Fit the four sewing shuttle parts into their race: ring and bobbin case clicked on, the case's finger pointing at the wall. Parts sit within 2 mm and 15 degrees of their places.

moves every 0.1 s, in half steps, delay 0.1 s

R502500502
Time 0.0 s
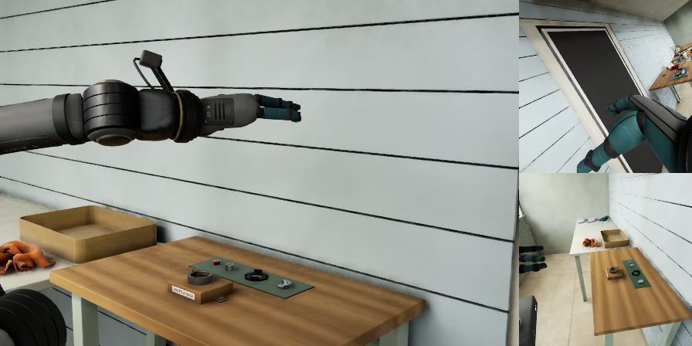C510 R502518455542517589591489460081t513490603i518589604m503590605e383536426

Re501502508
Re502504520
hold
hold
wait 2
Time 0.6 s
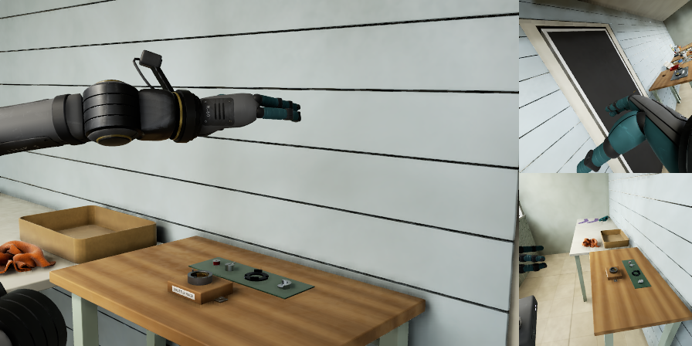C510 R502518455542517589591489460081t513490603i518589604m503590605e383537429

B501502499
B504507498
R502500502 B510514495
B515522492
B521530488
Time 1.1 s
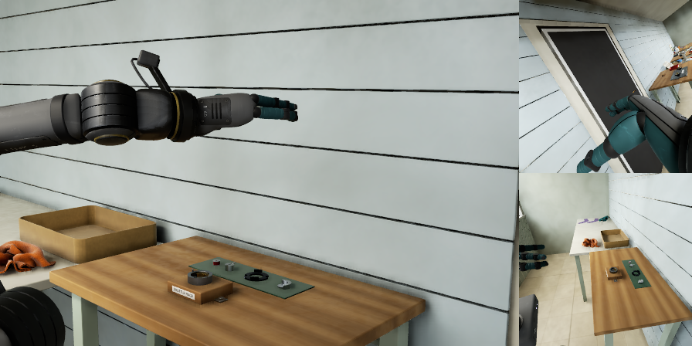C510 R500518457542517589591489459081t513490603i518589604m503590605e382537431

B525538486
B530544483
B533550481
B537554479
B540558478
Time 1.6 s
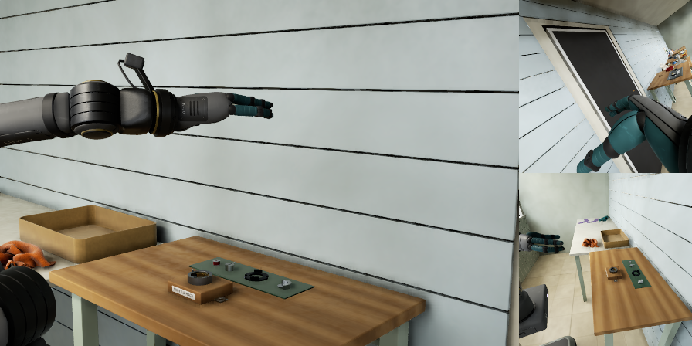C510 R492518475547517587588489454081t513490603i518589604m503590605e373537453

B542560477
B543562477
B543563476
B543563476
B542562476
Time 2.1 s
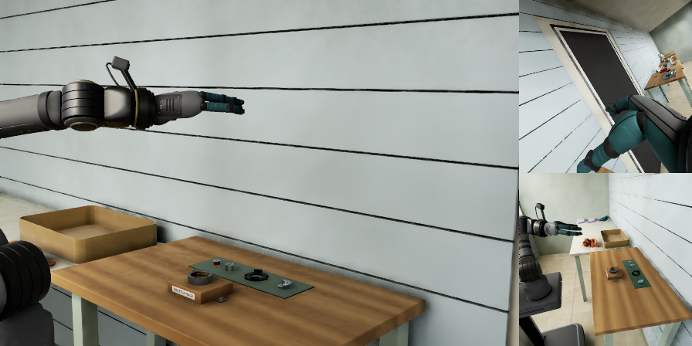C510 R481518502554517582584489447081t513490603i518589604m503590605e361537489

B541560478
B538556479
B535551481
B531546482
B527540485
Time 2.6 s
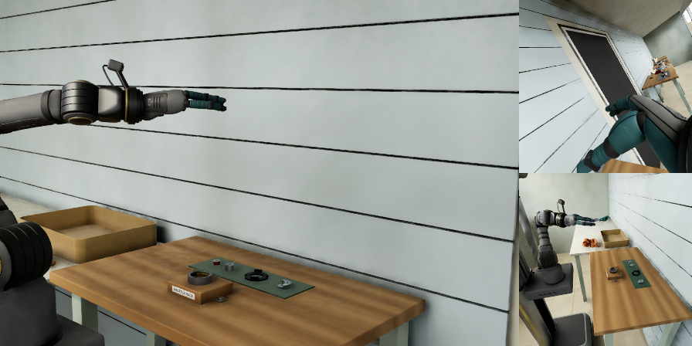C510 R473518528560517578580488441081t513490603i518589604m503590605e352537525

B523533487
B518526490
B512518493
B506510496
hold
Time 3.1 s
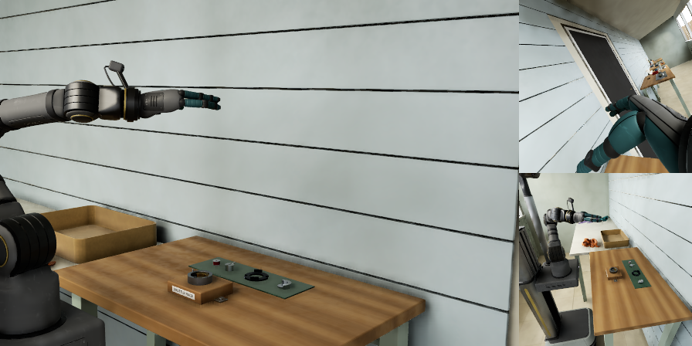C510 R470518541563517576578488438081t513490603i518589604m503590605e349537544

hold
hold
hold
hold
hold
